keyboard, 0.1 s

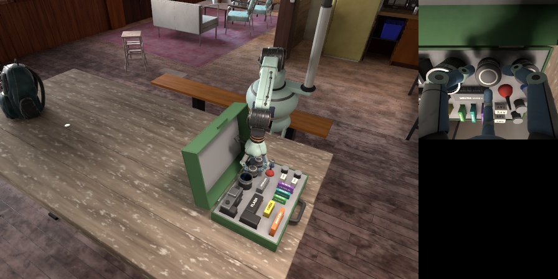R 205 825 898, 0 100 -1, 88 1 48, 54, tips 0 -35 147, 31 18 146, -30 17 146. Base. Camera 921, 1 60 80, 100 -1 0

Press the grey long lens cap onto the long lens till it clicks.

> d6 r11 w4 e1 z25
